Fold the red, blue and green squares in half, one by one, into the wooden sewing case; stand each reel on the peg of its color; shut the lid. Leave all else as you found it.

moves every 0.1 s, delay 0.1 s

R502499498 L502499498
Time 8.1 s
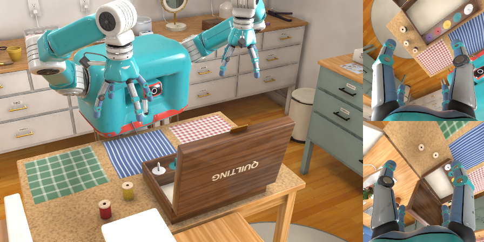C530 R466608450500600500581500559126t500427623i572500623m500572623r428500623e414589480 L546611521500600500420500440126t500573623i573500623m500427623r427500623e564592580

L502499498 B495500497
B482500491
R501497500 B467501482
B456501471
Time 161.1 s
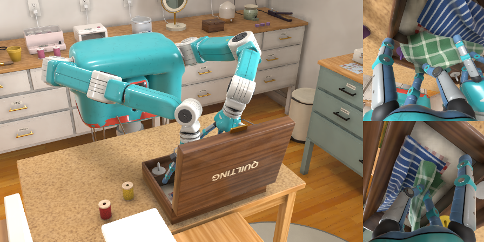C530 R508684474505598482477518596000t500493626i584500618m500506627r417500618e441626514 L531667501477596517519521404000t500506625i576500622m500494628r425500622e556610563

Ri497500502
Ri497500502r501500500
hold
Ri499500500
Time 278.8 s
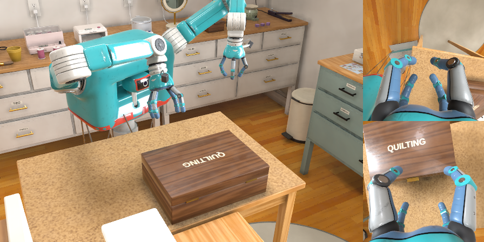C530 R488648515520589459416537540105t500441623i559500623m500559623r441500624e425597489 L552651603500600500599500486042t500527623i528500624m500472623r472500624e554593675

R499494501
hold
R499499500500500500500
hold
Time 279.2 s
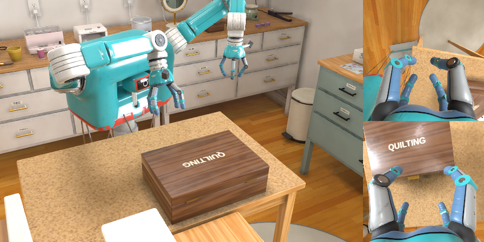C530 R488645515519591462416535541105t500441623i559500623m500559623r441500624e423596489 L552651603500600500599500486042t500527623i528500624m500472623r472500624e554593675

hold
R500499501
hold
hold
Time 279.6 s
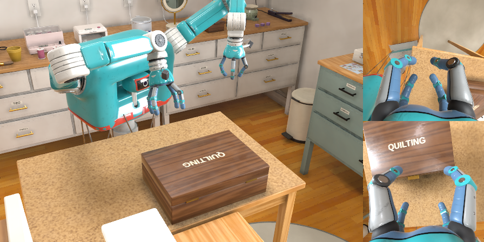C530 R488646515519591462415535541105t500441623i559500623m500559623r441500624e423596489 L552651603500600500599500486042t500527623i528500624m500472623r472500624e554593675

hold
hold
hold
hold
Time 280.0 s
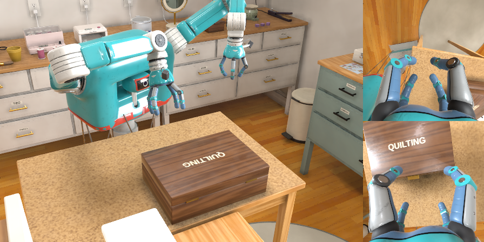C530 R488646515519591462416535541105t500441623i559500623m500559623r441500624e424596489 L552651603500600500599500486042t500527623i528500624m500472623r472500624e554593675

done
